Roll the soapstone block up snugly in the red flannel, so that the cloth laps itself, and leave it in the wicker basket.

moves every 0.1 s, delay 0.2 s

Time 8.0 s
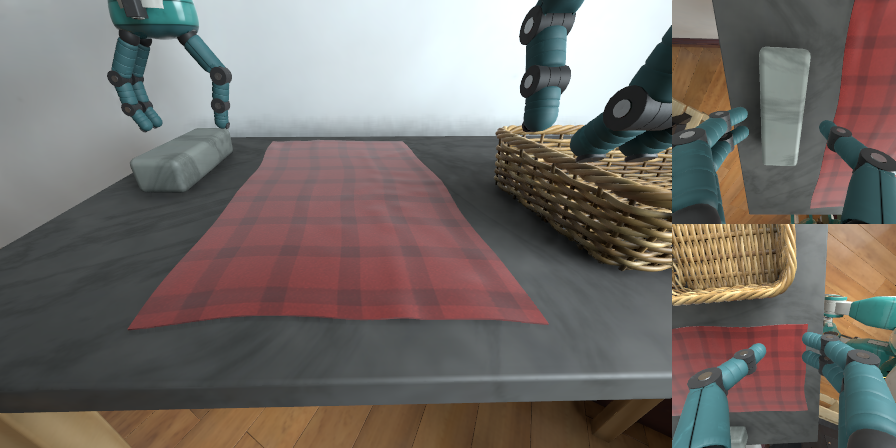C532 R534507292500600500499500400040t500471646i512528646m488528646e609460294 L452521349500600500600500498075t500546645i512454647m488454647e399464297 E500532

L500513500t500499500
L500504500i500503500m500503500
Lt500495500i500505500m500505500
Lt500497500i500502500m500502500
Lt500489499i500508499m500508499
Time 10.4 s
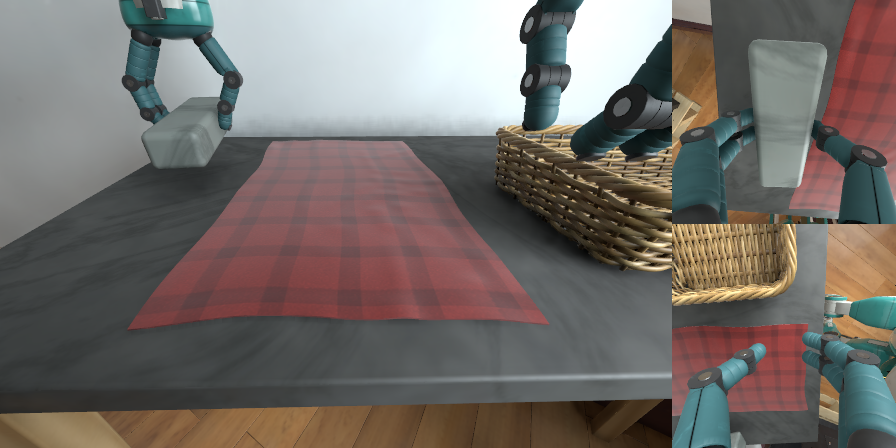C532 R534507293500600500499500400040t500471646i512528646m488528646e609460294 L459518346500600500598500518052t500534645i512465646m488465647e402463298 E500532

L521495491500481500500
L521496491499482500500
L521497491499482500500
L520497491500482500500
L520496491500481500500
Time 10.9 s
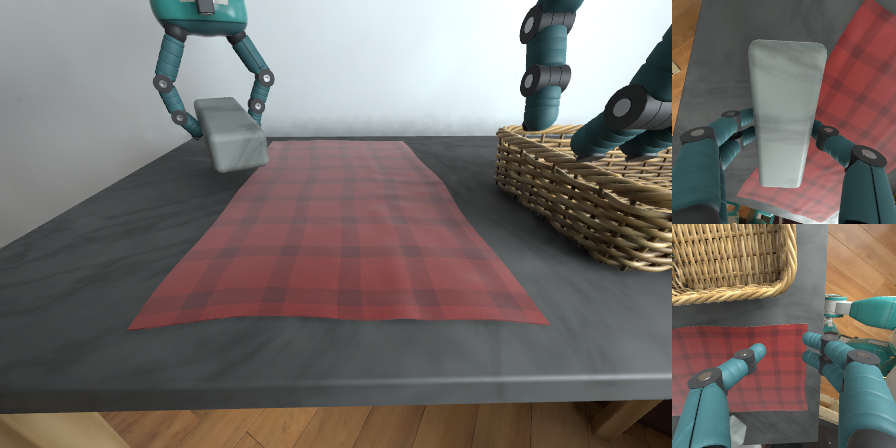C532 R534507293500600500499500400040t500471646i512528646m488528646e609460294 L470518341500600500586500551052t500534645i512465646m488465647e408464302 E500532

L521496491499482499500
L521496491499482499500
L521496491500482500500
L520496491500482500500
L520497491500481500500
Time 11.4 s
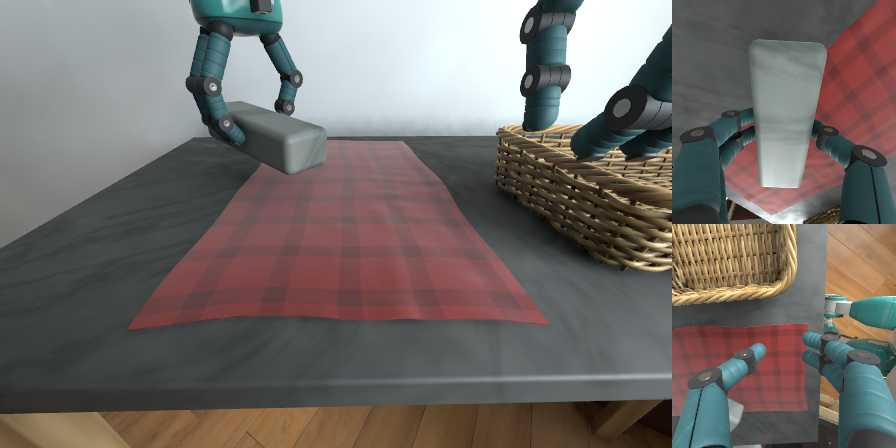C532 R534507293500600500499500400040t500471646i512528646m488528646e609460294 L482518337500600500563500578052t500534645i512465646m488465647e415464305 E500532

L521497491500481500500
L521496491500482499500
L521496491499482499500
L521496491499482500500
L520497491500482500500
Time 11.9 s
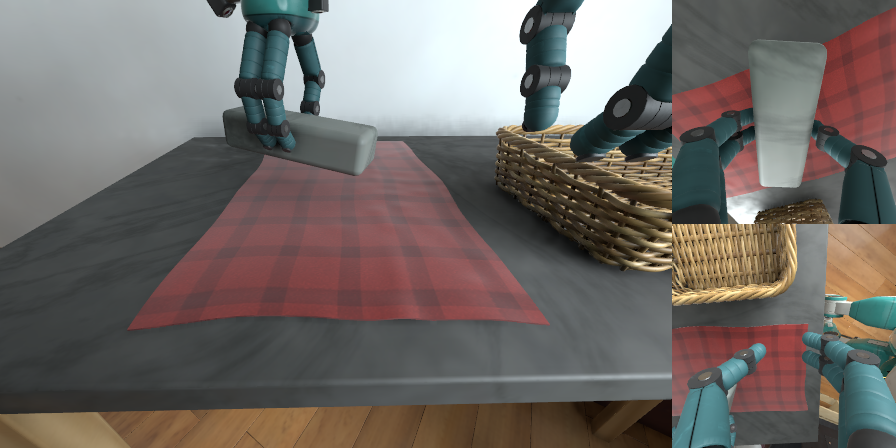C532 R534507293500600500499500400040t500471646i512528646m488528646e609460294 L493518332500600500532500595052t500534645i512465646m488465647e423465307 E500532

L518498492500482499500
L515505494500486499500
L511510496500492500500
L505507497500496500500
hold
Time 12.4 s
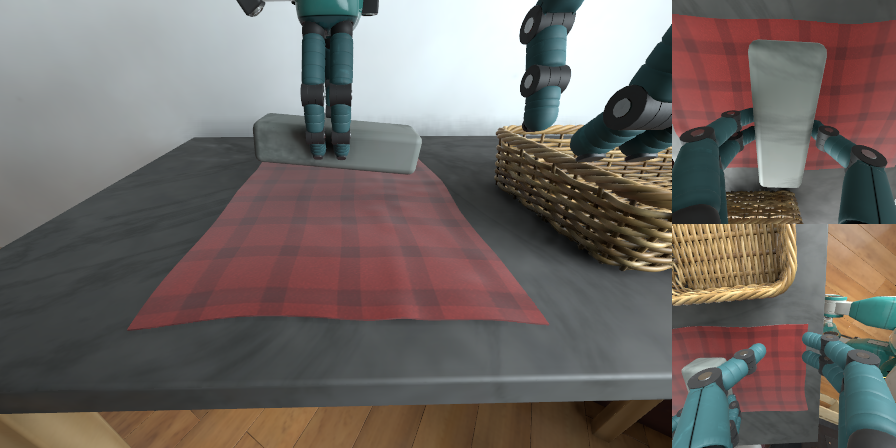C532 R534507293500600500499500400040t500471646i512528646m488528646e609460294 L503521328500600500502500600052t500534645i512465646m488465647e431467309 E500532

L499497499
hold
hold
hold
L499503497e498500500
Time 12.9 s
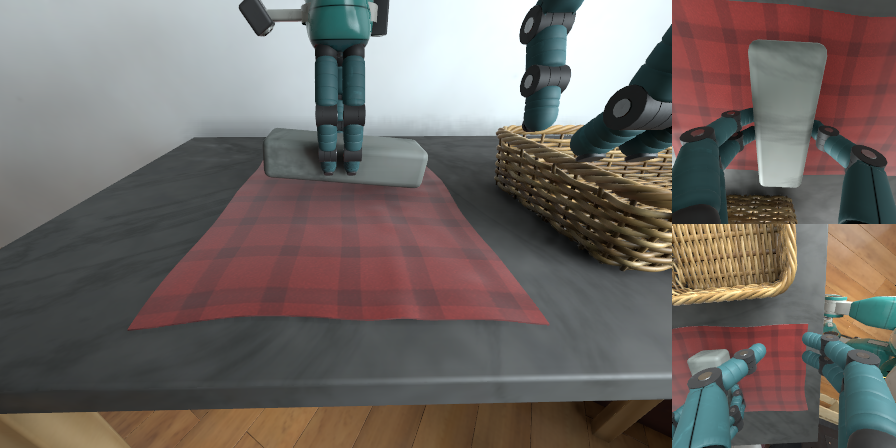C532 R534507293500600500499500400040t500471646i512528646m488528646e609460294 L503523328500600500500500600052t500534645i512465646m488465647e431468309 E500532

L498510495e496504499
L498511496e498505499
L500509499t500482496i500514498m500514498e498503499
L500505499t500494499i500505499m500505499
Lt500501500i500499500m500499500
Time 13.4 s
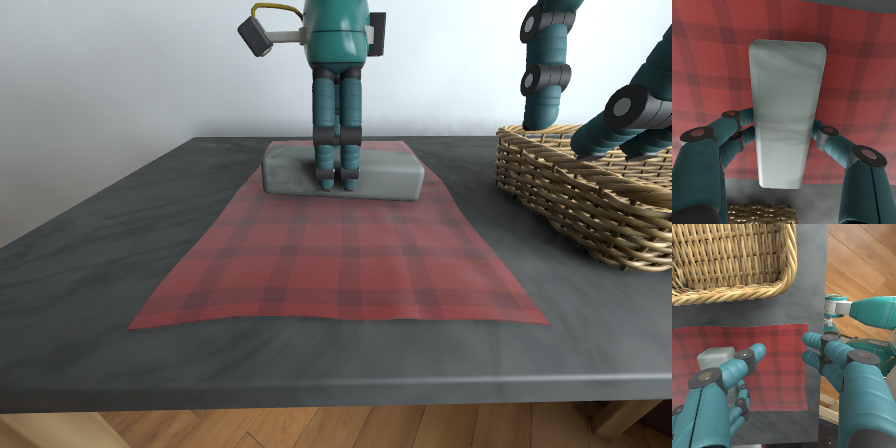C532 R535507293500600500499500400040t500471646i512528646m488528646e609460294 L503528326500600500500500600052t500534645i512465646m488465647e430470308 E500532

L500501499t500502500i500498500m500498500
Lt500502500i500496500m500496500
Lt500503500i500495500m500495500
Lt500506500i500495500m500494500
Lt500506500m500496500
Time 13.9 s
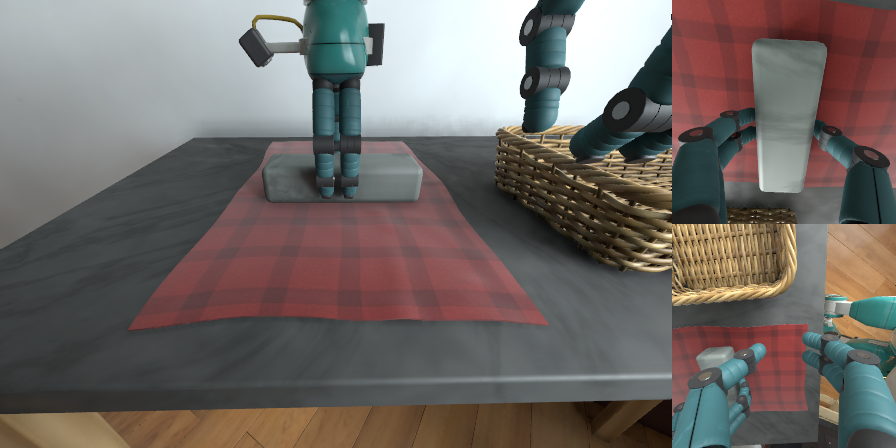C532 R534507292500600500499500400040t500471646i512528646m488528646e609460294 L503528326500600500500500600060t500538645i512462647m488462646e430470309 E500532

Lt500504500
Lt500501500
Li500499500
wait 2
L500484500
L499470498t500496500i500504500m500504500
L491468487t500488500i500512500m500512500
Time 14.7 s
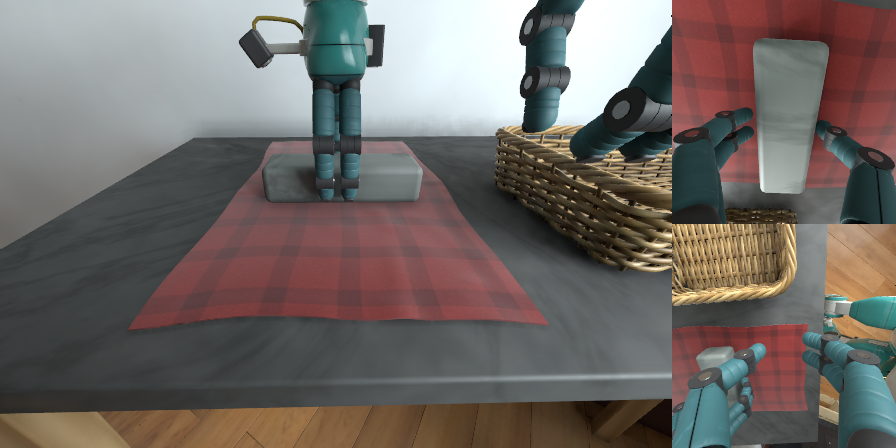C532 R534507292500600500499500400040t500471646i512528646m488528646e609460294 L503528326500600500500500600068t500543645i512458647m488458646e430469309 E500532

R499501500 L482475475t500488500i500512500m500512500
R496509499 L475486466t500496500i500502500m500503500
R494518497 L472497461t500494499i500505499m500505499
R493523496 L470502458t500497500i500504500m500503500
R493523496 L471502458t500493499i500506499m500505499
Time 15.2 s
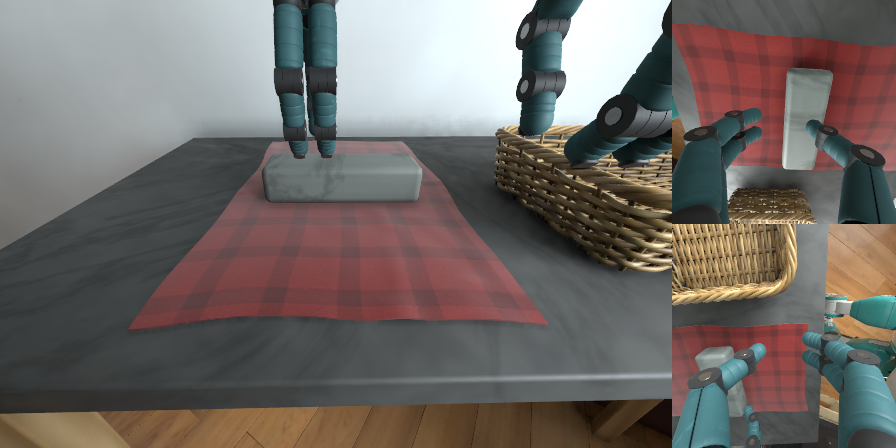C532 R533510292500600500499500400040t500471646i512528646m488528646e607462295 L494515314501600501500499600049t500534645i512467647m488467647e418464306 E500532

R493522496 L471502458t500486497i500511498m500511498
R494520497 L472505460499500501500t500498500i500502500m500502500
R496512498 L479513470t500503501i500499501
R499504499 L487519482
L494514492m500498501
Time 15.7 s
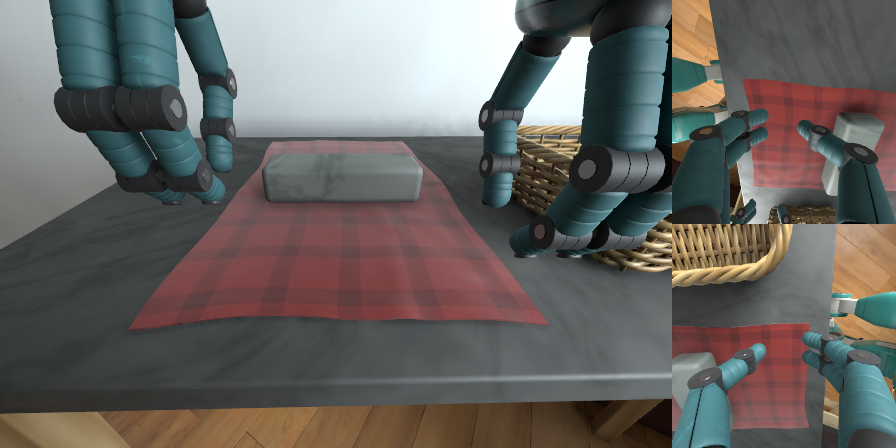C532 R530521290500600500499500400040t500471646i512528646m488528646e604470297 L479517292500600501500499600031t500524644i512475646m488475645e404465300 E500532

hold
hold
hold
R500509500 L500509500
R500518500 L500518500e500508499
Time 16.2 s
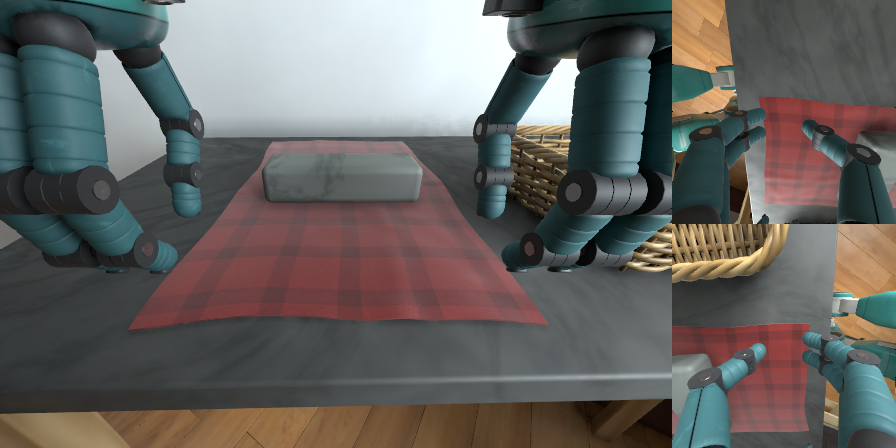C532 R530522290500600500499500400040t500471646i512528646m488528646e604470297 L476522289500600500500500600039t500529645i512473647m488472647e402467299 E500532

R500519500 L500519500
R500515500 L500515500
R500513500 L500513500
R500510500 L500510500
R500506500 L500506500
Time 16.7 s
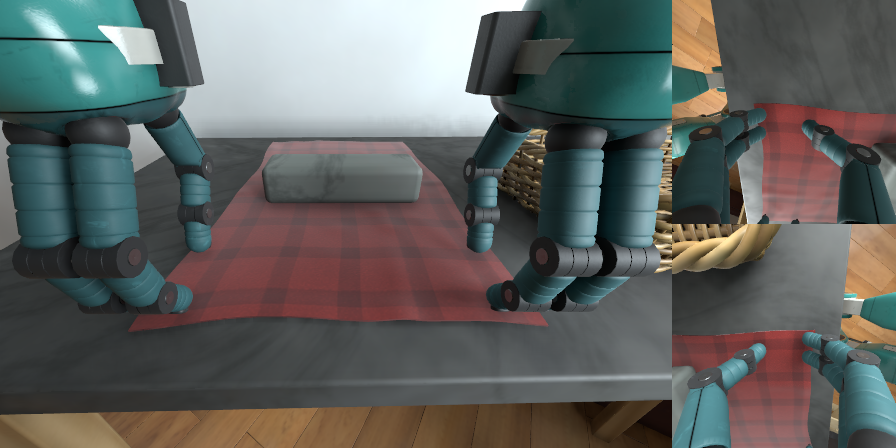C532 R530530290500600500499500400040t500471646i512528646m488528646e605475296 L476530289500600500500500600039t500529645i512473647m488472647e402471298 E500532

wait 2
R500504500i500500501 Li500498500
R500502500t500504500i500497501m500497501 Lt500496500i500503500m500503500
R500502502t500505500i500496500m500496500 L500502503t500495500m500504500
R500502503i500495500m500496500 L500502504
R500502504500500500500t500505500i500495500m500495500 L500502505t500495500i500504500m500504500
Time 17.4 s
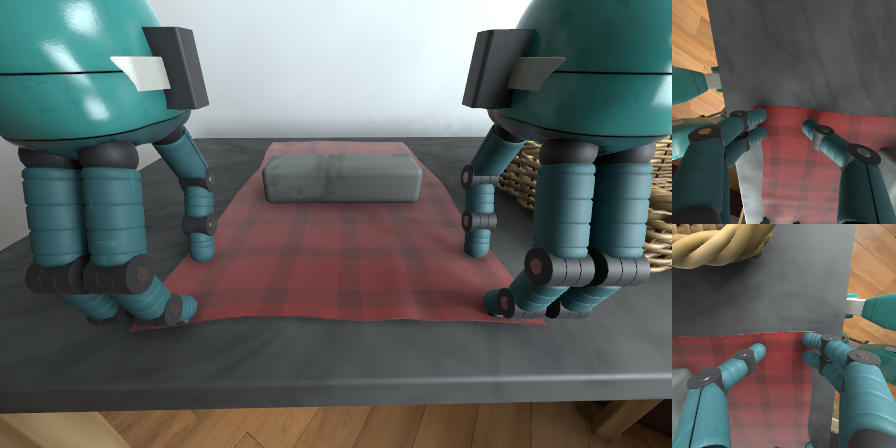C532 R530531290500600500499500400038t500472645i512527646m488527646e605476296 L476532289500600500501500600037t500528645i512474646m488473646e402473298 E500532

R500502504t500505500i500496500 L500502504t500495500m500504500
R501502504t500505500i500496500m500496500 L500502504t500496500
R501502504t500505500i500496500m500496500 L500502504t500495500i500503501m500504501
R500502504t500505500i500496500m500496500 L500502504t500496500i500503501m500504501
R500502504t500504500i500496500m500496500 L500502505t500496500
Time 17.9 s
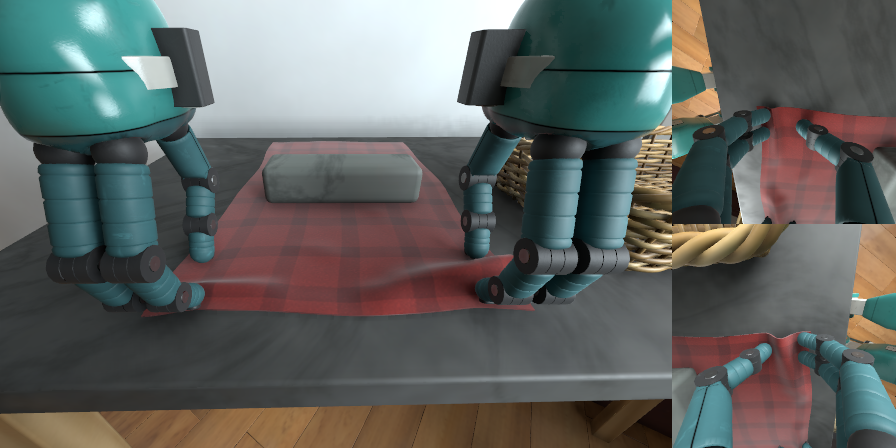C532 R530531292500600500499500400026t500479645i512522646m488522646e605475296 L477532291500600500500500600026t500521645i512477646m488478646e402473298 E500532

R501502504t500504500i500496500m500496500 L499503505t500495500i500505500m500505500
R501502504t500504500i500496500m500496500 L499503505i500505500m500505500
R500502504t500504500i500496500m500496500 L499503505t500496500i500505500m500505500
R500502504t500504500i500496500m500496500 L500503505t500495500i500504500m500505500
R500502504t500504501i500496501m500496501 L500502505i500504500m500505500
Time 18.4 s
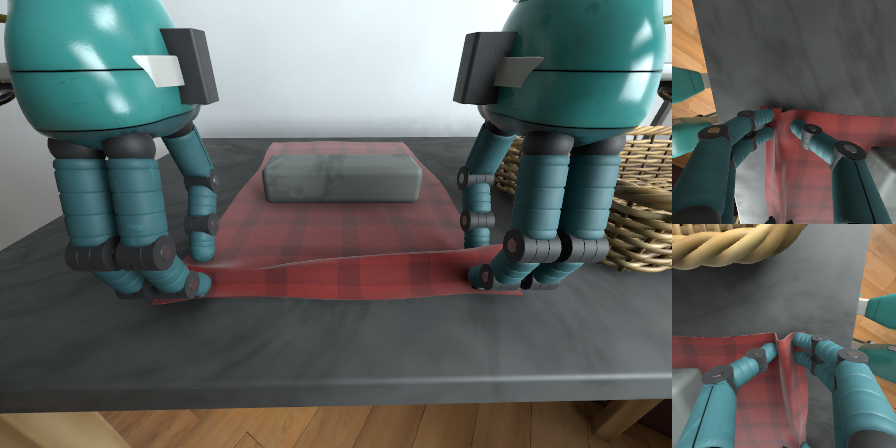C532 R530531294500600500499500400015t500486645i512517646m488517646e605475296 L477532292500600500500500600015t500515645i512482646m488482646e402473298 E500532

R501502504t500504501i500496501m500496501 L499502505t500496500i500504500
Rt500504500i500496500m500496500 Lt500496500i500504500m500504500
Rt500505500i500495500m500495500 Lt500496500i500504500m500504500
Rt500505500i500495500m500495500 L500502502t500496500m500504500
R500502500t500505500i500495500m500495500 Lt500495500i500503500m500504500
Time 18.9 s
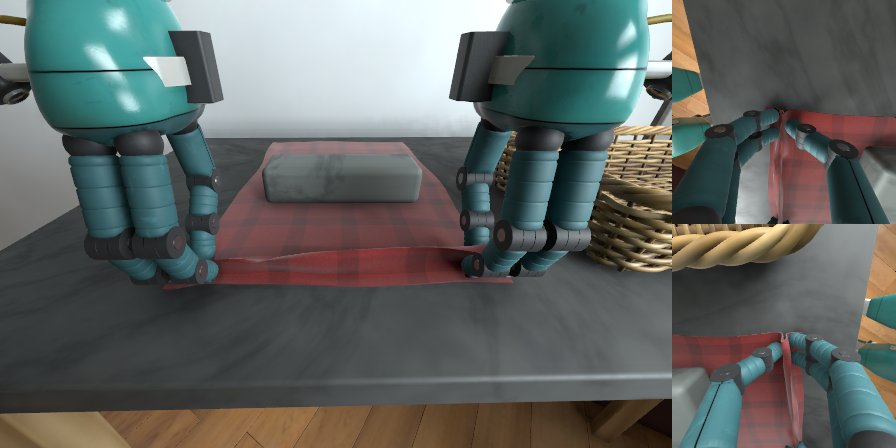C532 R530531295500600500499500400004t500491646i512511647m488512647e605475296 L477532294500600500500500600004t500509645i512487646m488488646e402472298 E500532

R500498500t500500499i500494500m500494500 L500498501t500495500i500503501m500504501
R500493501i500494499m500493499 L499493501t500497500i500504501
R501487503t500500499i500493499m500493499 L499486503t500500499i500505500m500505500
R500482505i500493499m500493499 L500481504i500507499m500507499
R500478509i500498499m500498499 L500478508i500507499m500508499
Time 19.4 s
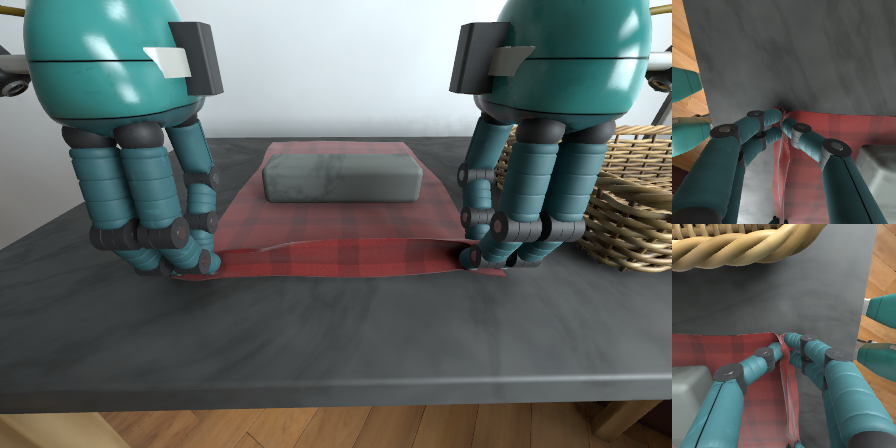C532 R530529295500600500499500400000t500491646i512507648m488508648e605474296 L476530294500600500500500600000t500506646i512489647m488491647e402472298 E500532

R500477512t500509497i500493497m500493497 L500478512i500506499m500507499
R500486508t500515493i500489494m500488494 L500486508i500507499
R500496503t500519491i500485493m500485493 Lt500493497i500504498m500505497
Rt500518491 Lt500486494i500509496m500509495
Lt500481491i500513493m500514493
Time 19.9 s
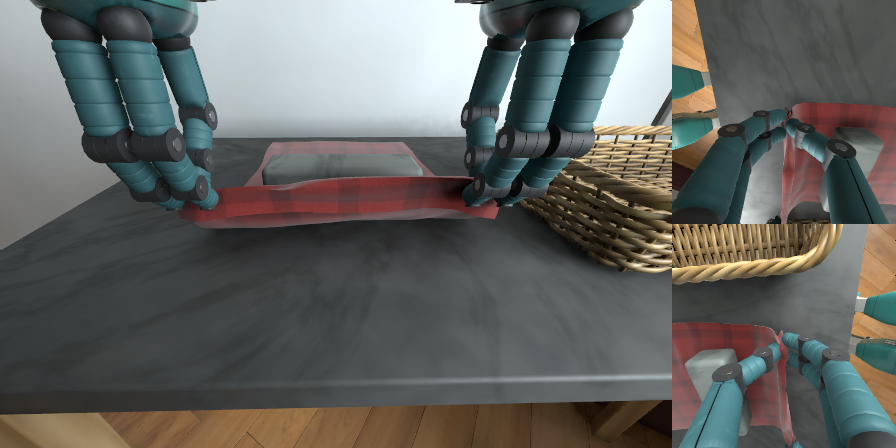C532 R530519300500600500499500400000t500491646i512506648m488506647e604468297 L477520298500600500500500600000t500510647i512495648m488496648e402466298 E500532

Lt500480490i500514493m500514493
hold
hold
R501492509 L499490511
R501483520 L499479522
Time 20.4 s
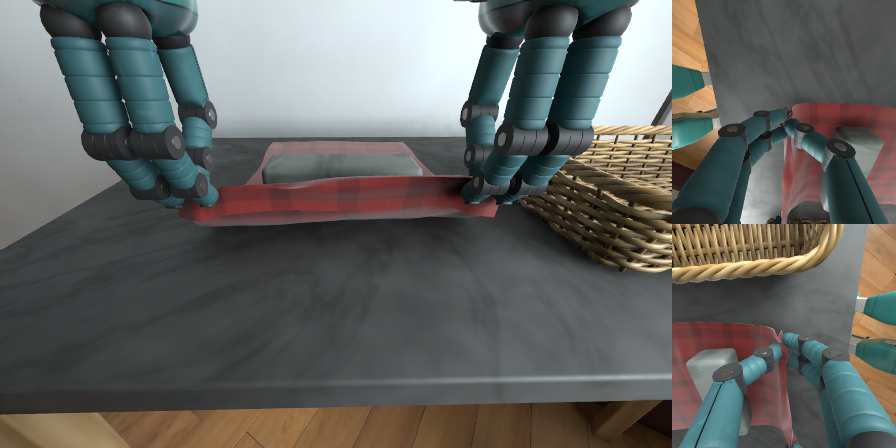C532 R530519300500600500499500400000t500492646i512506647m488505647e604468297 L477520298500600500500500600000t500509646i512495647m488497647e402466298 E500532

R501478530 L500475533
R501478536e495485503 L500477539e506485504
R501484541 L500482545
R501491544 L499491548
R501502543 L499505547
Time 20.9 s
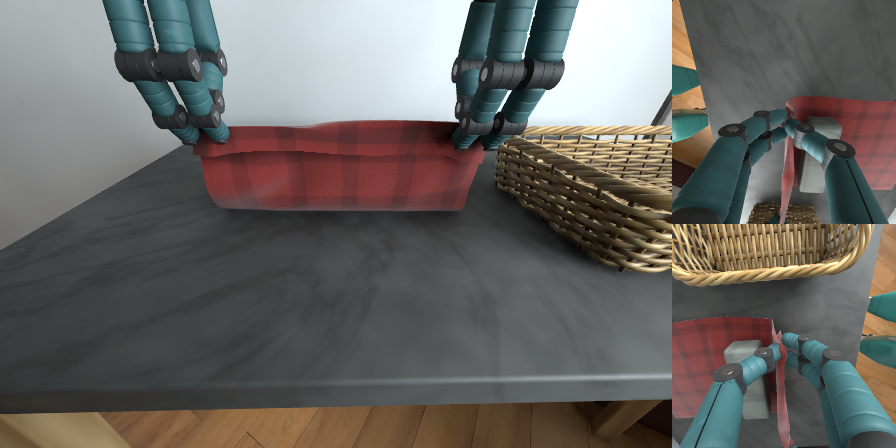C532 R530510314500600499500499400000t500492646i512506647m488505647e602462299 L477509314500600500500500600000t500509646i512495647m488497647e404459300 E500532

R501513541 L500517544
R501524535 L500528537
R502531527 L499535528
R501532515 L499536514
R501527505 L499531503
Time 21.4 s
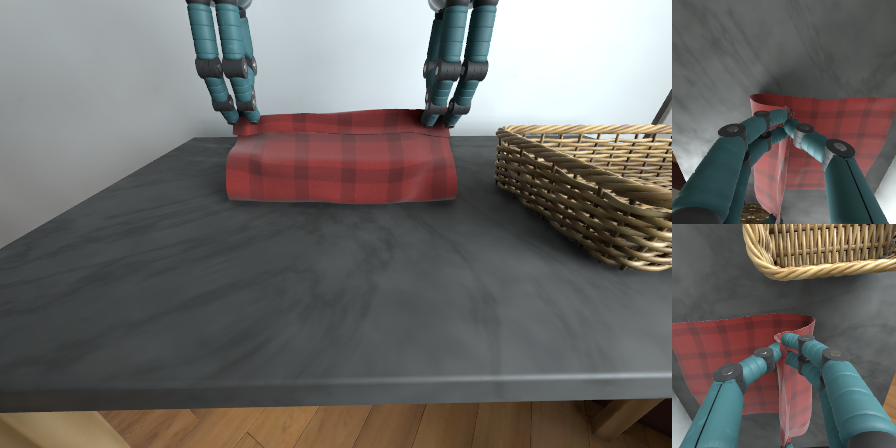C532 R530516334500600499500499400000t500492646i512506647m488505647e596467302 L477516336500600499500501600000t500509646i512495647m488496647e411465303 E500532

R501517501 L498520500
R501512501
hold
hold
hold
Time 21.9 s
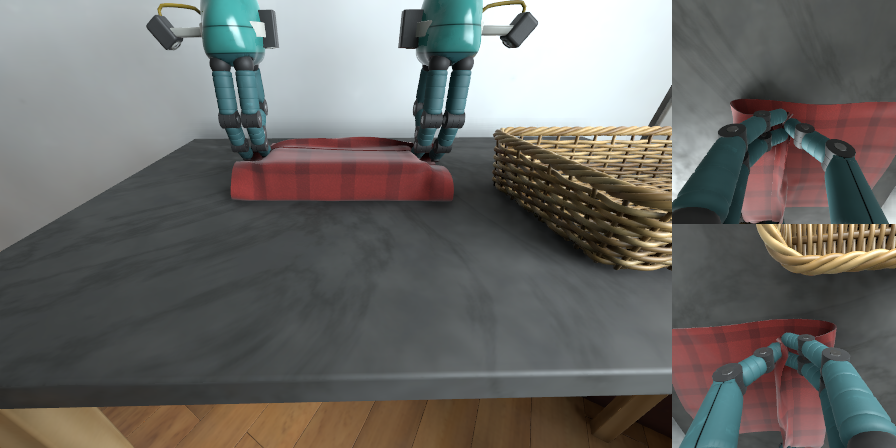C531 R530523337499600500500500400000t500491646i512505648m488504646e596470302 L477524338501600500501500600000t500509646i512495647m488497645e411468303 E500532

hold
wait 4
R501508504t500517491i500486493m500488495 L496512503t500482491i500513494m500512496
R501508505t500507495i500496496m500498498 L496512504t500492495i500503497m500502499
R501508505t500491499i500512499m500513501 L497512505t500509498i500488499m500486501
R501508505t500480500i500520500m500523502 L497512505t500519499i500480499m500478501
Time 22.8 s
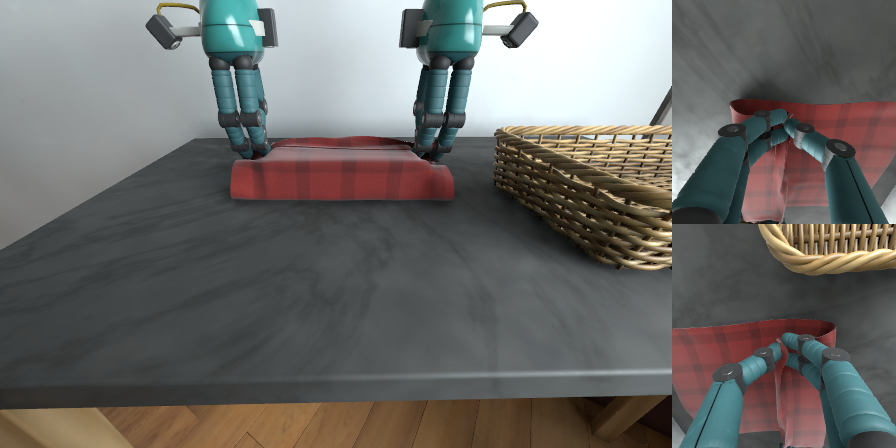C531 R530523337499600500500500400000t500491646i512505647m488504645e596470302 L477524338502600500501500600000t500509646i512495647m488497645e410468303 E500532

R501507505t500478500i500523500m500523502 L497509505t500520500i500477500m500478502
R499499505t500485500i500515500m500518500 L501499505t500514501i500484501m500480501
R499487512t500495500m500507500 L501488511t500505500i500492500m500491500
R500478524m500502500e489485506 L500480521i500498500m500496500
R500481538m500499500e480485509 L500480534
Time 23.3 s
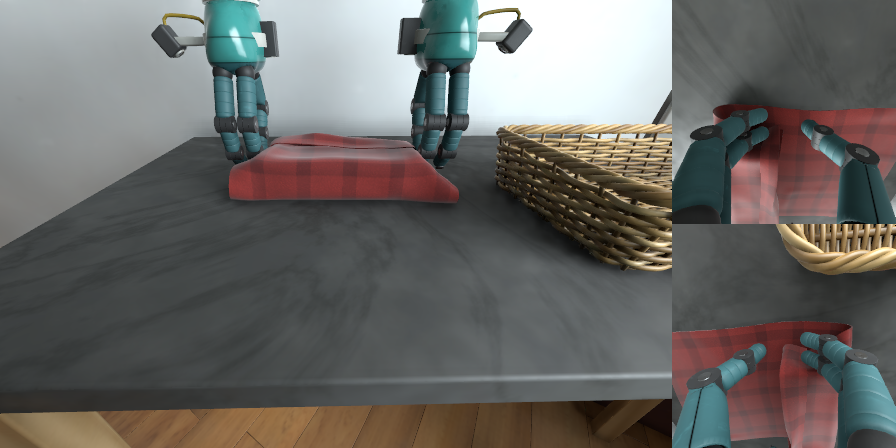C532 R530523341500600500499500400041t500470645i512527646m488529646e594470303 L477525342500600500500500600040t500529646i512472647m488472647e412468304 E500532

R500489546499500500500 L500486543499500500500m500501500
R501499550499500500500 L500496547499500500500
R501508549499500500500 L500505546499500500500
R501510542 L500508540499500500500
R501509535500500500500 L500507533
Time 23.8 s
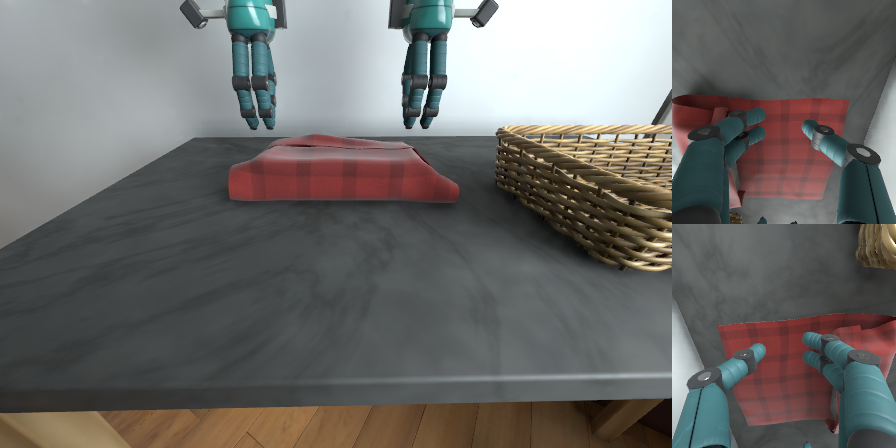C532 R530519365500600497499497400041t500471645i512528646m488529646e577465308 L477520364500600497500503600040t500529645i512472646m488472646e428464309 E500532

R501506525 L500505522
R500503513 L500503512
R500502506 L500502505
R500501502501500499500 L500501502
hold
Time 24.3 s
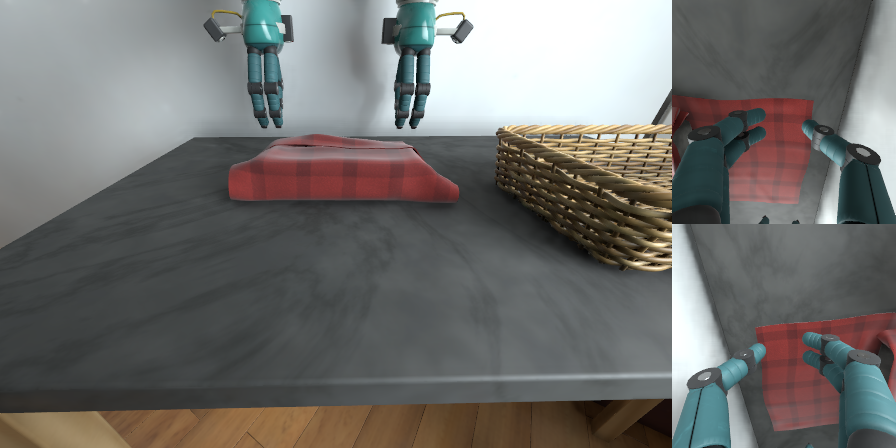C532 R530521376499600496499496400041t500471645i512528646m488529646e562465310 L476522375500600497500503600040t500529645i512472646m488472646e442464310 E500532

hold
hold
R500502500 L500502500
R499510500 L498510500
R498517499 L496518500
R498518499500499500500 L496520500
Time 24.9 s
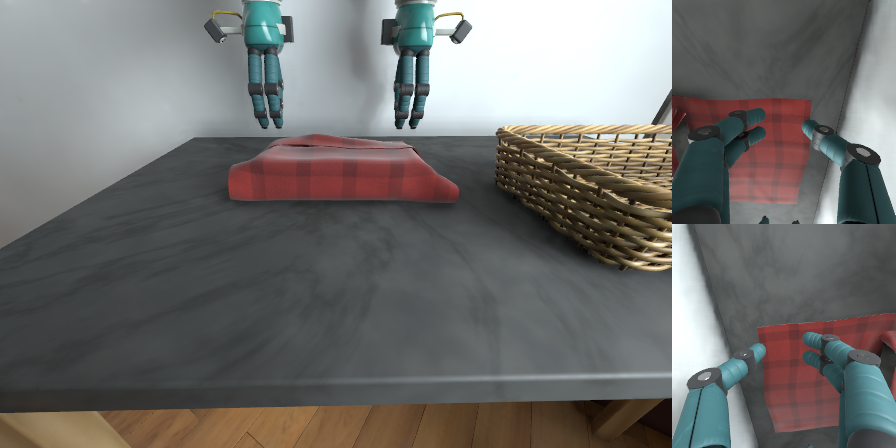C532 R530522376500600497499497400041t500471645i512528646m488529646e561466310 L476522375500600498500502600040t500529645i512472646m488472646e441465310 E500532

R499515499 L498516500
R500512499 L499513500
R500511500 L499512500
R500507500 L500507500
hold
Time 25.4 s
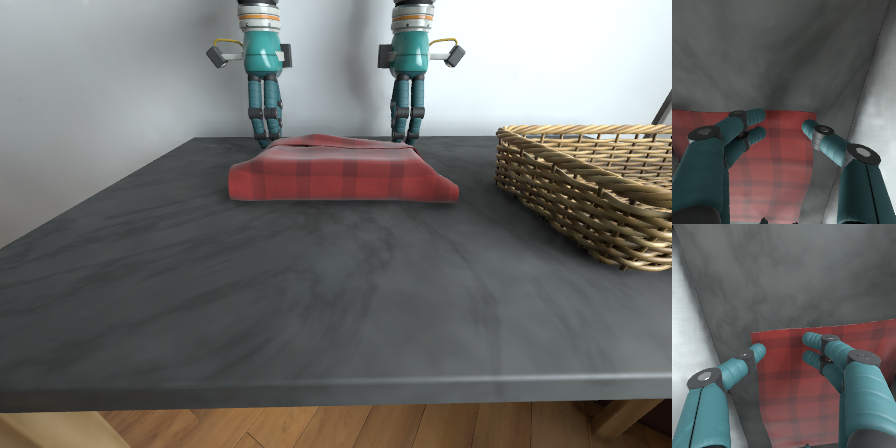C532 R530530375500600497500497400041t500471645i512528646m488529646e561470309 L475531375500600497500503600039t500529645i512472646m488472646e441469310 E500532

L500504500499500500500
hold
hold
Rt500499501 L500503499t500502501
R500502500t500503500i500496500m500496500 Lt500497501i500504500m500504500
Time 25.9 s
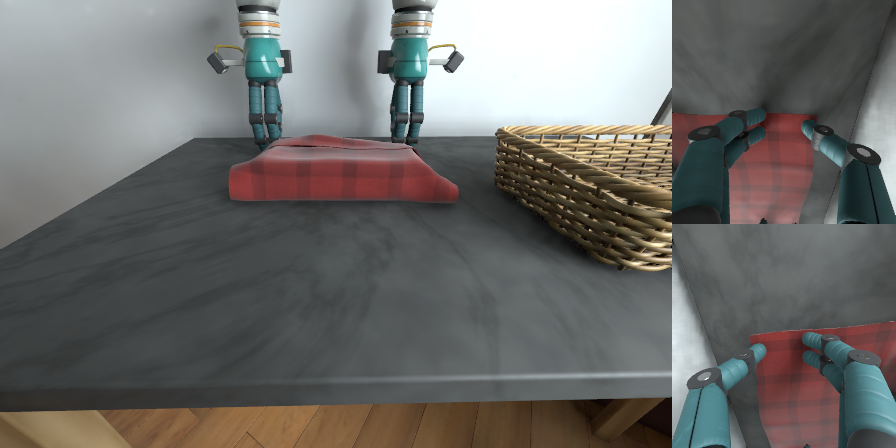C532 R530531376500600498500498400040t500471645i512528646m488529646e562470310 L475532375500600498500502600039t500528645i512472646m488472646e441469310 E500532

R500502499t500504500m500495500 L500503498i500505500
R500502497t500505500i500495500 L500503497t500496500m500504500
R500502496i500496500m500495500 L500503496t500495500i500505500m500504500
R500502496t500504500i500496500m500495500 L500503495t500494500i500504500m500504500
R500502496t500504500i500496500 L500503495i500504500m500504500
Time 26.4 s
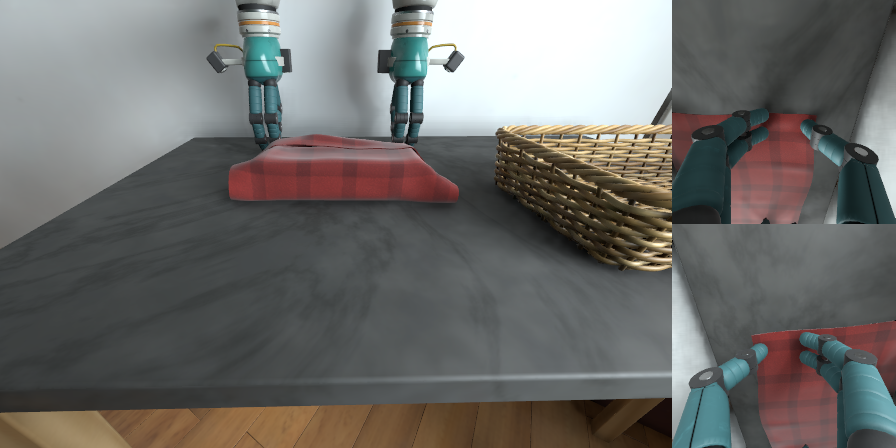C532 R530531375500600498500498400033t500475645i512524646m488524646e563470309 L475531375500600498500502600033t500527646i512476646m488476646e439469310 E500532

R501502496t500504500i500496500m500495500 L500503496t500495500i500504500m500504500
R501502496t500504500i500496500m500495500 L500503496t500495500i500504500m500504500
R500502496t500504500i500496500 L500503496t500495500i500504500m500504500
R500502496t500504500i500496500m500495500 L499503496t500495500i500504500m500504500
R500502496t500504500i500496500m500495500 L499503495t500495500i500504500m500504500
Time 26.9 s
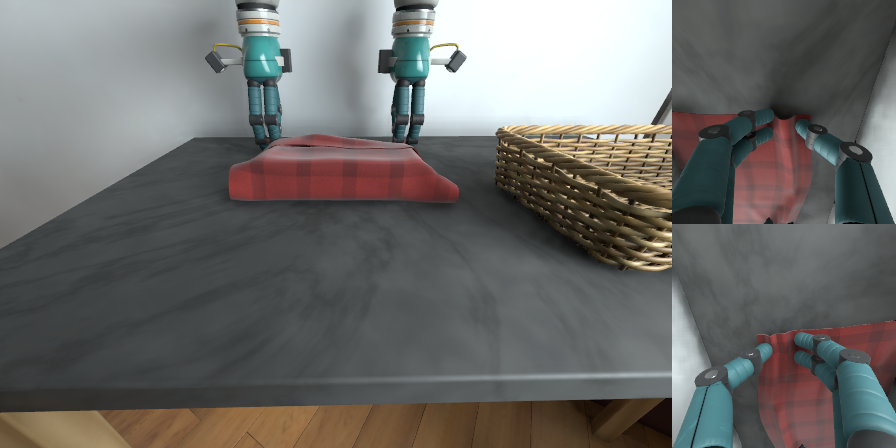C532 R530531374500600498500498400023t500479645i512519646m488518646e566471309 L475531373500600498500502600023t500521646i512482646m488481646e437470310 E500532

R501502496t500504500i500496500 L499503495t500495500i500504500m500504500
R501502496t500504500i500496500m500495500 L499503496t500495500i500504500m500504500
R500502496t500504500i500496500m500495500 L500503496t500495500i500505500m500504500
R500502496t500504500i500496500m500495500e503498501 L500503496t500495500m500504500
Rt500504500i500496500m500495500 Lt500495500i500505500m500504500
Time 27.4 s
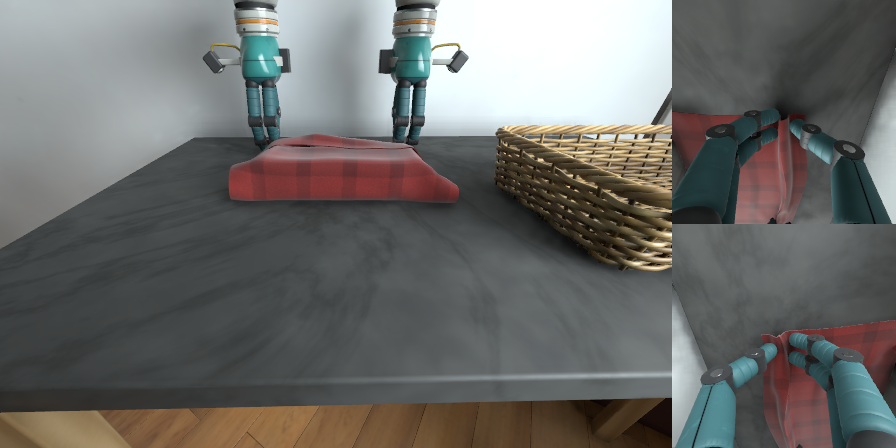C532 R530531372500600498500498400011t500485645i512513646m488511647e569471309 L475531371500600498500502600009t500514645i512488646m488487646e434470309 E500532

Rt500504500i500496500m500495500 Lt500495500i500505500m500504500
Ri500496500m500495500 Lt500495500i500505500m500505500
Rt500504501i500496501m500495500 L500502499t500495500i500505500m500505500
R500498499i500495500m500494499 L500498498t500501500i500506500m500505500
R500493499t500504500i500495500m500495499 L499493498t500501500i500506500m500506500
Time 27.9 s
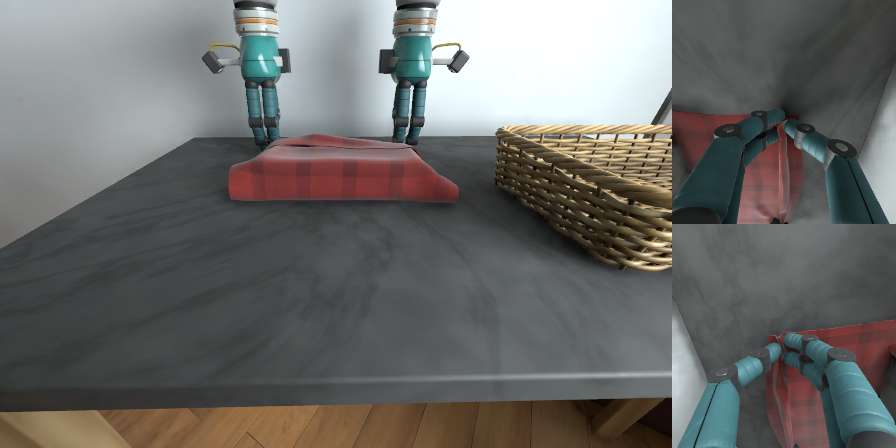C532 R530531371500600497500497400000t500489645i512507646m488505647e570470309 L475531370500600498500502600000t500508646i512493647m488492647e434470309 E500532

R500486498t500506499i500494499 L499486498t500500499i500506499m500506499
R501481496t500507499 L500481496t500492497i500504497m500503498
R501479493t500506498i500495498m500495498 L500478492t500485494i500508495m500507496
R501478491t500512494i500490495m500489495 L499478490t500480491i500512493m500511494
R500486493t500518490i500484492m500484492 L499486493t500481491m500512494
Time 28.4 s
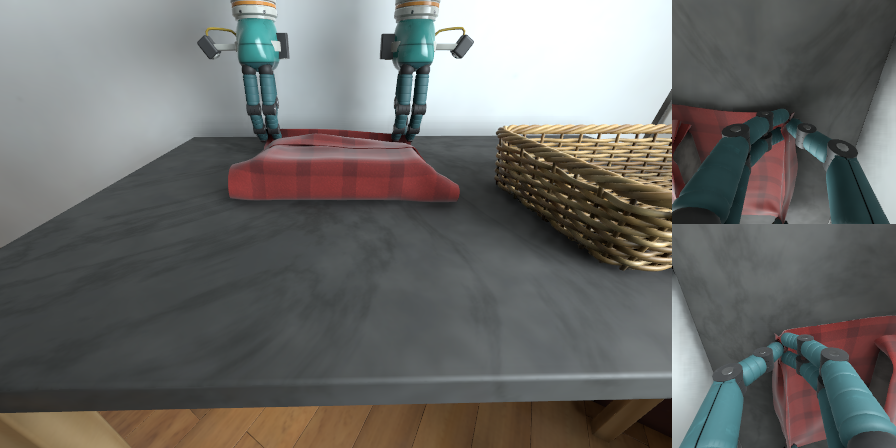C532 R530524369500600497500497400000t500491647i512505648m488504648e573467309 L475525368500600497500503600000t500510646i512497647m488496647e431466309 E500532

Rt500519490m500484492
R500501500 Lt500482491
hold
hold
hold
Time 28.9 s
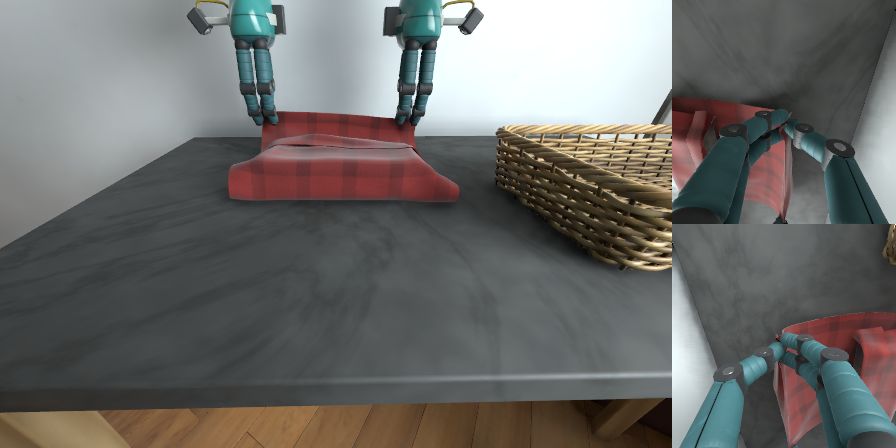C532 R530519367500600497500497400000t500492646i512505648m488502647e575465309 L475520366500600497500503600000t500508646i512497647m488496647e429464309 E500532

hold
hold
hold
hold
hold
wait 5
